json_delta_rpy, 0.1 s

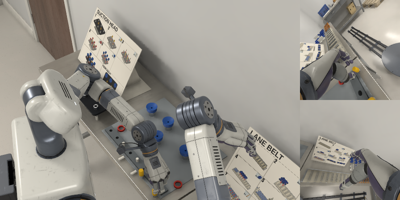R 500 -117 519, 0 0 -100, 100 0 0, 96, tips 15 -12 123, 21 106 124, 4 106 125, -13 107 122, -28 104 102. L 359 131 67, 0 0 -100, -17 99 0, 28, tips 15 -25 124, 24 -68 125, 6 -69 125, -10 -40 66, -21 -39 59. Base. Camera 122 -775 1445, 18 69 -70, 96 -28 -3

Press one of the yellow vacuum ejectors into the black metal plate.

{"left": {"position": {"x": 0.2, "y": 0.4, "z": -4.1}}}
